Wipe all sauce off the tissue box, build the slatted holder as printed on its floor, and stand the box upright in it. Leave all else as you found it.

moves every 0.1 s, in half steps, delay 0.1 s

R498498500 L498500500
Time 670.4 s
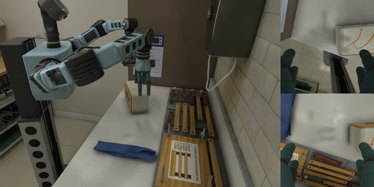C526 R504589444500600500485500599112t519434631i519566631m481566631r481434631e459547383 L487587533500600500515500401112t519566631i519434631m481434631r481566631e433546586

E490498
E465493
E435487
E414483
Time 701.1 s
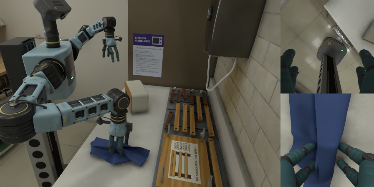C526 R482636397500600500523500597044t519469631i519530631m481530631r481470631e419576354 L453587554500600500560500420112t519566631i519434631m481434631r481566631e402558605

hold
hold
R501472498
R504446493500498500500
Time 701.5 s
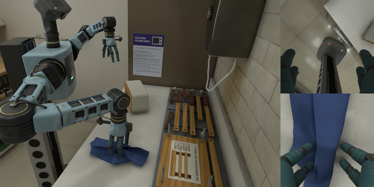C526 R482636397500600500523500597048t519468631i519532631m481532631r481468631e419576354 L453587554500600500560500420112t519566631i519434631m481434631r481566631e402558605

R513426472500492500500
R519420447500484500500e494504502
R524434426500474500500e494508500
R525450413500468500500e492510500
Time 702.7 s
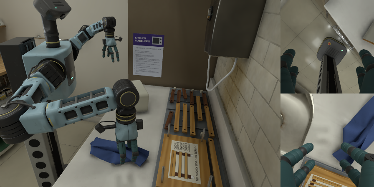C526 R492615366500600501471499596048t519468631i519532631m481532631r481468631e418576354 L453587554500600500560500420112t519566631i519434631m481434631r481566631e402558605

R507486465498476501500t500503500m500496500r500504500
R505488472498480501500t500509498i500487497m500486497r500513497
R504490474498480501500t500503499i500496499m500495499r500504499
R504492476500480500500t500509498i500487497m500487496r500513497
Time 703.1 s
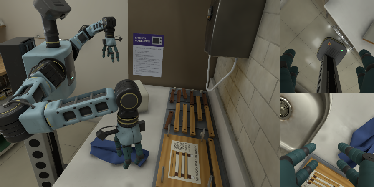C526 R493612359499600500456499590035t519474631i519525630m481524631r481476630e419575354 L453587554500600500560500420112t519566631i519434631m481434631r481566631e402558605

R505492478500480500500t500500501i500499501m500499501r500501501
R504492483500482500500t500508499i500488497m500488497r500512497
R501494489t500500501i500499501m500500501r500500501
R500496494t500498501i500506502m500507502r500494502
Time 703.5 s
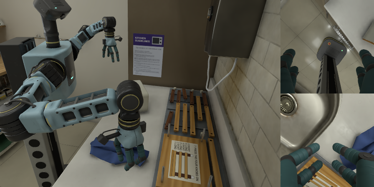C526 R494611356499600501447499584020t519480630i519516629m481515629r481484629e420574354 L453587554500600500560500420112t519566631i519434631m481434631r481566631e402558605

hold
R498498501499498498500
hold
Rm500501500
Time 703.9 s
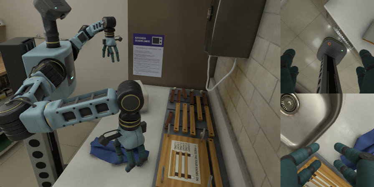C526 R495611355499600500444499583026t519478631i519521631m481521631r481480631e421574354 L453587554500600500560500420112t519566631i519434631m481434631r481566631e402558605

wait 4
R499498502
hold
hold
B500499503
B499498511
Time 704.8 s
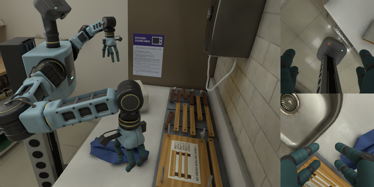C526 R495611355500600500444500583027t519478631i519522631m481522631r481479631e420574354 L453587554500600500560500420112t519566631i519434631m481434631r481566631e402558605

B497496522
R496498501 B496493533
B495491544
B494489554
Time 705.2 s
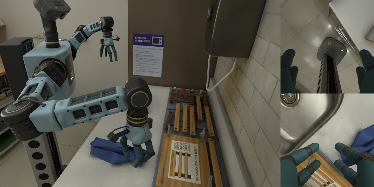C526 R501611360500600500439500579027t519478631i519522631m481522631r481479631e427574355 L447587556499600500565500424112t519566631i519434631m481434631r481566631e393558604

B493487562
B493485569
B492484573
B492484576
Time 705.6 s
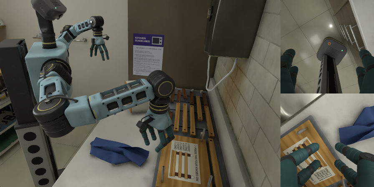C526 R519611378500600500425500567027t519478631i519522631m481522631r481479631e447574359 L430587561500600500578500437112t519566631i519434631m481434631r481566631e368558598

B492484578
B492484578
B492484575
B492485571
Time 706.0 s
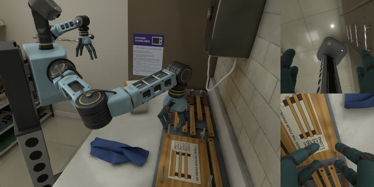C526 R536611405500600500412500547027t519478631i519522631m481522631r481479631e471574370 L407587562500600500590500457112t519566631i519434631m481434631r481566631e339558584

B493487565
B494488558
B495490549
B495492539
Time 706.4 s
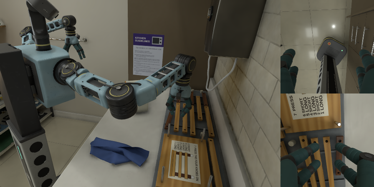C526 R546611430500600500404500529027t519478631i519522631m481522631r481479631e489574383 L388587558500600500597500476112t519566631i519434631m481434631r481566631e317558566

B497494528
B498496517
hold
hold
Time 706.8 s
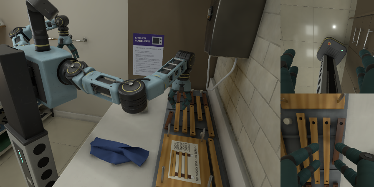C526 R549611442500600500402500520027t519478631i519522631m481522631r481479631e496574390 L380587556500600500599500485112t519566631i519434631m481434631r481566631e308558557

hold
hold
hold
R511508493
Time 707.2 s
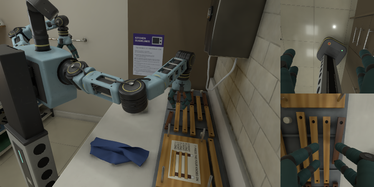C526 R549611443500600500402500520027t519478631i519522631m481522631r481479631e496574390 L380587556500600500599500485112t519566631i519434631m481434631r481566631e308558557

R528520488500502500500
R549536482
R567548476501504498500
R572552470
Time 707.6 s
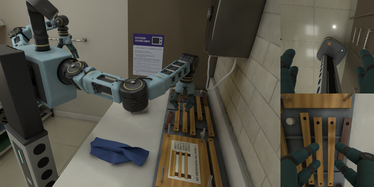C526 R554615441499600500402499521027t519478631i519522631m481522631r481479631e497573391 L380587556500600500599500485112t519566631i519434631m481434631r481566631e308558557

R569552468499502497500
R555542472
R542532475
R525518484
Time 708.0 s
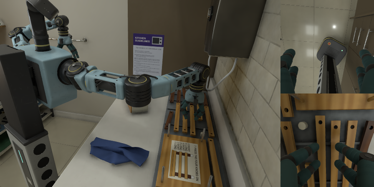C526 R564623436499600500402499522027t519478631i519522631m481522631r481479631e499571395 L380587556500600500599500485112t519566631i519434631m481434631r481566631e308558557

hold
hold
hold
hold
E498499
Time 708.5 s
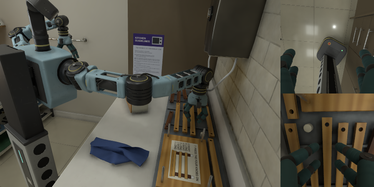C526 R567625435500600500402500522027t519478631i519522631m481522631r481479631e500571397 L380587556500600500599500485112t519566631i519434631m481434631r481566631e308558557

E482493
E452481
E418468
E392458
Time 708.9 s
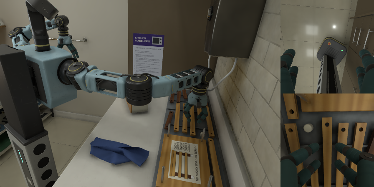C526 R567625435500600500402500522027t519478631i519522631m481522631r481479631e500571397 L380587556500600500599500485112t519566631i519434631m481434631r481566631e308558557

E382454
E391458
E417468
hold
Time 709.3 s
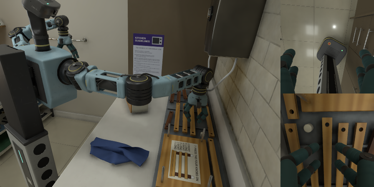C526 R567625435500600500402500522027t519478631i519522631m481522631r481479631e500571397 L380587556500600500599500485112t519566631i519434631m481434631r481566631e308558557

hold
hold
hold
hold
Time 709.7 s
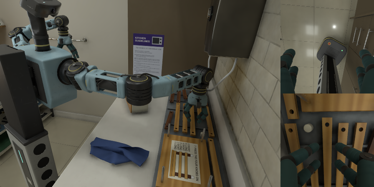C526 R567625435500600500402500522027t519478631i519522631m481522631r481479631e500571397 L380587556500600500599500485112t519566631i519434631m481434631r481566631e308558557

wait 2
R501508518
R507520535
R511528545
R510530543
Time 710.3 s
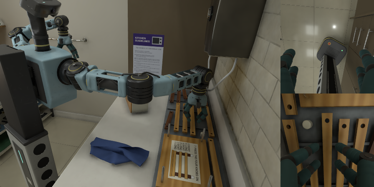C526 R568626438500600500402500522027t519478631i519522631m481522631r481479631e501571399 L380587556500600500599500485112t519566631i519434631m481434631r481566631e308558557

R506530529
R501528518
R501524506
R504520501
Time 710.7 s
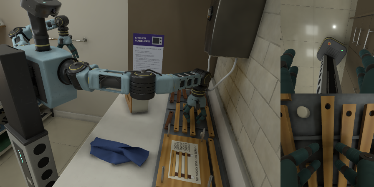C526 R569632443500600500402500522027t519478631i519522631m481522631r481479631e503570404 L380587556500600500599500485112t519566631i519434631m481434631r481566631e308558557

R506518499
R508514498
R506508497
hold
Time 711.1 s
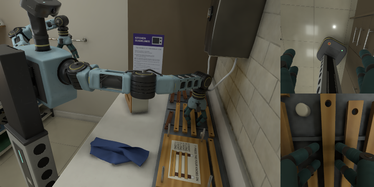C526 R571635443500600500402500522027t519478631i519522631m481522631r481479631e504570405 L380587556500600500599500485112t519566631i519434631m481434631r481566631e308558557

R500500498
Rt500505500i500495500m500495500r500505500
hold
Rt500505500i500495500r500505500
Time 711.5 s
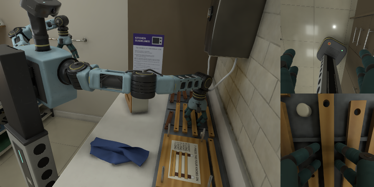C526 R571635443500600500402500522023t519481631i519520631m481520631r481481631e504570406 L380587556500600500599500485112t519566631i519434631m481434631r481566631e308558557

Rt500504499i500494498m500494498r500506498
Rt500512494i500480491m500480491r500520491
Rt500520490i500469483m500469483r500531483
Rm500470484r500529484
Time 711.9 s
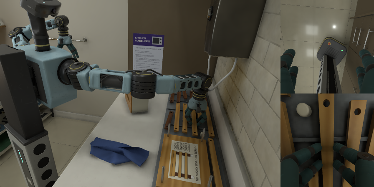C526 R571635443500600500402500522016t519484630i519517630m481517630r481484630e504570406 L380587556500600500599500485112t519566631i519434631m481434631r481566631e308558557

Rt500520491i500468482m500468482r500531482
Rt500521490i500467481m500467481r500532481
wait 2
R493486487i500467480
R487472474
R470452451
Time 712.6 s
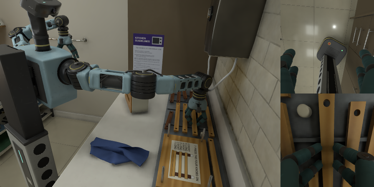C526 R571634442500600500402500522015t519484630i519516630m481516630r481485630e504570405 L380587556500600500599500485112t519566631i519434631m481434631r481566631e308558557

R456436429
R446428411
R442430399
R446442386e443544427
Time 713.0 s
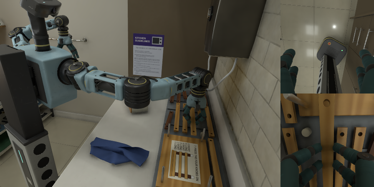C526 R565625431501600500402501522015t519484630i519516630m481516630r481485630e499572394 L380587556500600500599500485112t519566631i519434631m481434631r481566631e308558557

R454456376500498502500
R471470369
R484480365
R496482360
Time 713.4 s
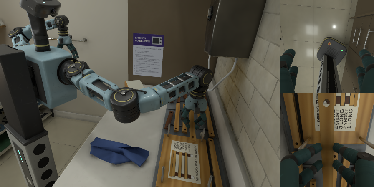C526 R558618411500600501402500521015t519484630i519516630m481516630r481485630e490579383 L380587556500600500599500485112t519566631i519434631m481434631r481566631e308558557

R499484358
R501484357
R499486360
R499486368
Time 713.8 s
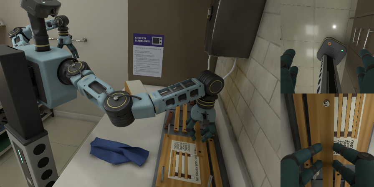C526 R559615389500600501402499521015t519484630i519516630m481516630r481485630e486580379 L380587556500600500599500485112t519566631i519434631m481434631r481566631e308558557

R502490384
R509496419
R515504452
R514506479
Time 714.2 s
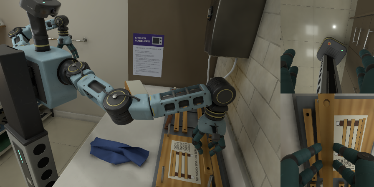C526 R560614372500600502402499521015t519484630i519516630m481516630r481485630e486578379 L380587555500600500599500485112t519566631i519434631m481434631r481566631e308558557

hold
hold
R498498498498500498500
hold
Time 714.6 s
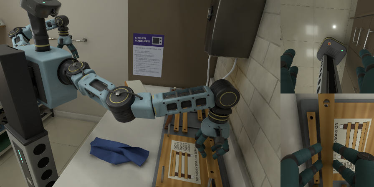C526 R562615370500600501402500521015t519484630i519516630m481516630r481485630e488577381 L380587556500600500599500485112t519566631i519434631m481434631r481566631e308558557

hold
hold
R498498502
R501500504502502500500
R503504504502504500500
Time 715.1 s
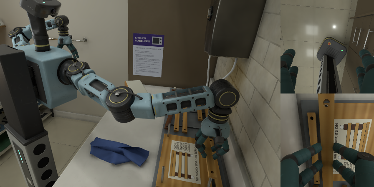C526 R562615370500600500402500521015t519484630i519516630m481516630r481485630e488577381 L380587556500600500599500485112t519566631i519434631m481434631r481566631e308558557

R502508502
R500510500
R498510500
R496510499
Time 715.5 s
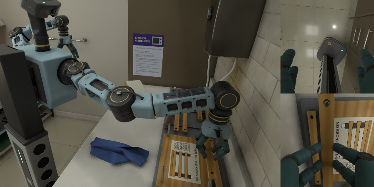C526 R563617371500600501403500522015t519484630i519516630m481516630r481485630e488577381 L380587556500600500599500485112t519566631i519434631m481434631r481566631e308558557

R496510499
R496510499
hold
hold
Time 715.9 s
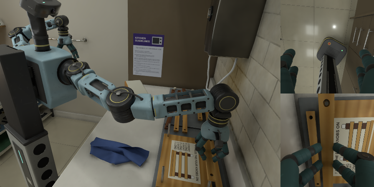C526 R562619371500600501403500523015t519484630i519516630m481516630r481485630e488577381 L380587556500600500599500485112t519566631i519434631m481434631r481566631e308558557

R498498500
hold
Rt500520490m500466480r500533480
R496502501
R496520501
R496542499
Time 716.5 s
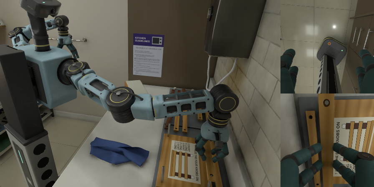C526 R562620371500600501403500523015t519484629i519516630m481516630r481485630e488577381 L380587556500600500599500485112t519566631i519434631m481434631r481566631e308558557

R494560499
R490568500e484526491
R474556505500500498500e469528477
R459538508e459532469
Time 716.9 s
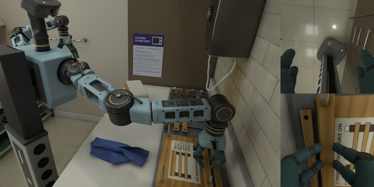C526 R562629371500600500403500523015t519484629i519516630m481516630r481485630e486579380 L380587556500600500599500485112t519566631i519434631m481434631r481566631e308558557

R445520511
R437508512
R435502512
R437502512
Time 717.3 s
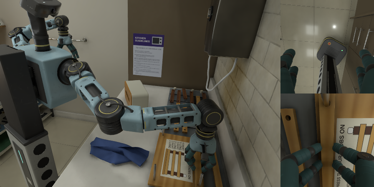C526 R554633373501600500403501523015t519484629i519516630m481516630r481484630e479584375 L380587556500600500599500485112t519566631i519434631m481434631r481566631e308558557

R441504511
R447504510500498502500t500516494i500474487m500475487r500527486
R461504508t500505499i500491497m500491497r500510497
Rt500499500i500501500m500501500r500499500
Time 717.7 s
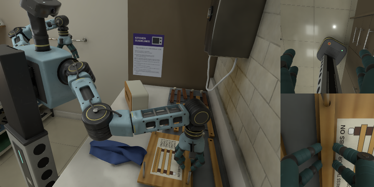C526 R546634374501600500403501523016t519484630i519516630m481516630r481484630e470587370 L380587556500600500599500485112t519566631i519434631m481434631r481566631e308558557

Rt500498500i500503500m500503500r500498500
Rt500499499i500502500
hold
R498494500
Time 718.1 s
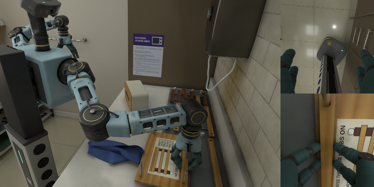C526 R544634375500600500403500522021t519481630i519518630m481518630r481480631e468587369 L380587556500600500599500485112t519566631i519434631m481434631r481566631e308558557

R502476498
R506456497t500499500i500502500m500501500r500500499
R511454494m500502500r500499499
R513464493t500495501i500506500m500506500r500494500
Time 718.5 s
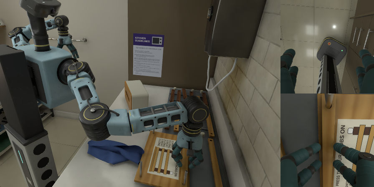C526 R545630374500600500402500522022t519481629i519519630m481519630r481481630e469586369 L380587556500600500599500485112t519566631i519434631m481434631r481566631e308558557

R515480493t500495501i500506501m500506501r500494501
R513488493t500493501i500508501m500508501r500493501
R511492494t500494501r500495501
R511494494t500494500i500506500m500506500r500494500
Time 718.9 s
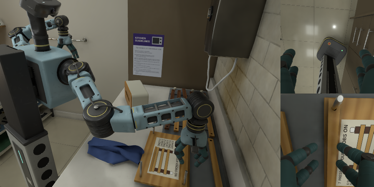C526 R547627373500600500402500522036t519474631i519526631m481526631r481474631e472584370 L380587556500600500599500485112t519566631i519434631m481434631r481566631e308558557

R515496493t500495500m500505500r500495500
R517496493t500495500i500505500m500506500r500494500
R519498490t500496500i500504500
R520498490t500495500i500506500m500506500r500494500
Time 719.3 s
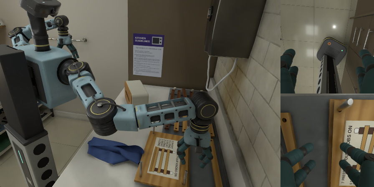C526 R550626372500600500402500522048t519468631i519531631m481532631r481468631e474583371 L380587556500600500599500485112t519566631i519434631m481434631r481566631e308558557

R520498490
R520498490t500495500i500506500m500506500r500494500
R519498490
R519498490t500495500i500506500m500505500r500495500
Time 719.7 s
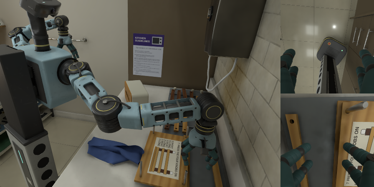C526 R554626371500600500402500522059t519462631i519537631m481538631r481462631e478581373 L380587556500600500599500485112t519566631i519434631m481434631r481566631e308558557

R520498490t500496500m500504500r500496500
R520498490t500495500i500505500m500505500r500495500
R520498490t500496500i500504500m500504500r500495500
R520498490498498498500t500495500i500505500m500505500r500495500
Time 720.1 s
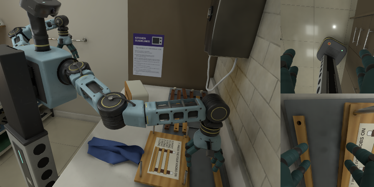C526 R557626369500600500402500522069t519457631i519543631m481543631r481457631e481580376 L380587556500600500599500485112t519566631i519434631m481434631r481566631e308558557

R520498490t500496500i500505500m500505500r500495500
R519498490t500495500i500505500m500505500r500495500
R519498490t500496500i500505500m500505500r500495500
R519498490r500497500
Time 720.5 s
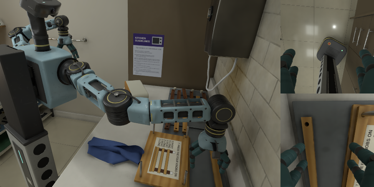C526 R561626367500600500402500521080t519451631i519548631m481548631r481452631e485578379 L380587556500600500599500485112t519566631i519434631m481434631r481566631e308558557

Ri500502500m500502500
R507496497500500500500
hold
hold
